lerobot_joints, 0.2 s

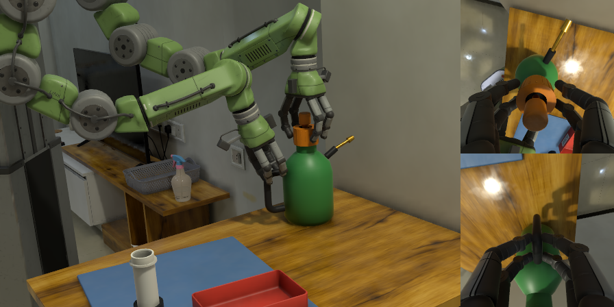R joints -25 -17 62 60 150 102 54, 519 12 131, 30 17 -94, -49 87 0, 10, tips 18 -13 146, 18 13 146, -18 13 146, -18 -13 146. L joints -15 29 28 58 64 -153 -138, 598 56 216, 0 0 -100, 79 -61 0, 55, tips 18 36 146, 18 -36 146, -18 -36 146, -18 35 147. Torso joints 795. Base. Camera 692 -1362 580, -19 94 -27, 98 17 -8
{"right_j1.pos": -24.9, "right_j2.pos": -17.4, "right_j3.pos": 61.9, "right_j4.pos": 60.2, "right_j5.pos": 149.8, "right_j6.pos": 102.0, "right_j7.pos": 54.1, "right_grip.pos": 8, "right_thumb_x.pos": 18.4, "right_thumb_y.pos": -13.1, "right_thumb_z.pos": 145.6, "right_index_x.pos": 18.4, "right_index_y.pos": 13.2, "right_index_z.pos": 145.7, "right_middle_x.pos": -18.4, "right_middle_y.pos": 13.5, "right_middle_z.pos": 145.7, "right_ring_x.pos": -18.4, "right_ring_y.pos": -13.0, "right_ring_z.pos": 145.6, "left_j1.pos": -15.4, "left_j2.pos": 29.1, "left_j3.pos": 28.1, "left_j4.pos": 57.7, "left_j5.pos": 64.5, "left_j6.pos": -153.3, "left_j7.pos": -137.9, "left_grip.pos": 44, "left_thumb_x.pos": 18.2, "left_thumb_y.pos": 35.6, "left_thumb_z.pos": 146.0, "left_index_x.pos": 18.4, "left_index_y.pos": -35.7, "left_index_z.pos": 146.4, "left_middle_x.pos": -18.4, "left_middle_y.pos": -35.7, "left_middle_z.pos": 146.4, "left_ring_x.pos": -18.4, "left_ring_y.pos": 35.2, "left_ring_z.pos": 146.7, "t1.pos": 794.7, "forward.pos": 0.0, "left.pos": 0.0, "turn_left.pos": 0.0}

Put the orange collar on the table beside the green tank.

{"right_j1.pos": -24.9, "right_j2.pos": -17.4, "right_j3.pos": 61.9, "right_j4.pos": 60.3, "right_j5.pos": 149.8, "right_j6.pos": 102.0, "right_j7.pos": 54.1, "right_grip.pos": 0, "right_thumb_x.pos": 18.4, "right_thumb_y.pos": 10.4, "right_thumb_z.pos": 132.8, "right_index_x.pos": 18.4, "right_index_y.pos": -19.9, "right_index_z.pos": 126.1, "right_middle_x.pos": -18.4, "right_middle_y.pos": -20.9, "right_middle_z.pos": 125.8, "right_ring_x.pos": -18.4, "right_ring_y.pos": 20.4, "right_ring_z.pos": 125.7, "left_j1.pos": -15.4, "left_j2.pos": 29.1, "left_j3.pos": 27.9, "left_j4.pos": 58.0, "left_j5.pos": 64.9, "left_j6.pos": -153.7, "left_j7.pos": -140.5, "left_grip.pos": 44, "left_thumb_x.pos": 18.2, "left_thumb_y.pos": 35.8, "left_thumb_z.pos": 146.1, "left_index_x.pos": 18.4, "left_index_y.pos": -35.8, "left_index_z.pos": 146.5, "left_middle_x.pos": -18.4, "left_middle_y.pos": -35.4, "left_middle_z.pos": 146.4, "left_ring_x.pos": -18.4, "left_ring_y.pos": 34.9, "left_ring_z.pos": 146.6, "t1.pos": 794.8, "forward.pos": 0.0, "left.pos": 0.2, "turn_left.pos": 0.0}
